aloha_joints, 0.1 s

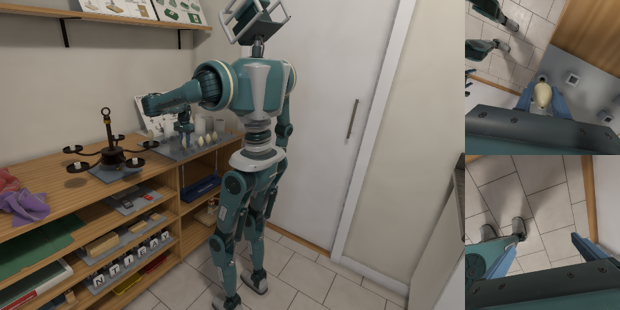R joints 1 27 -83 35 -156 10 60, 83 -329 482, 0 0 -100, 0 -100 0, 110. L joints 68 17 -93 81 -109 78 -7, 463 38 885, 0 -1 -100, 96 29 0, 33. Torso joints 499. Base. Camera -626 871 1421, 60 -69 -41, -74 -67 5
[1.194, 0.294, -1.623, 1.414, -1.905, 1.357, -0.115, 0.30, 0.019, 0.469, -1.453, 0.616, -2.720, 0.168, 1.045, 1.00, 0.499, 0.000, 0.000, 0.000]

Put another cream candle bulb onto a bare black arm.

[1.223, 0.361, -1.584, 1.502, -1.883, 1.414, 0.068, 0.23, 0.018, 0.471, -1.449, 0.619, -2.724, 0.171, 1.046, 1.00, 0.499, 0.000, 0.000, 0.000]
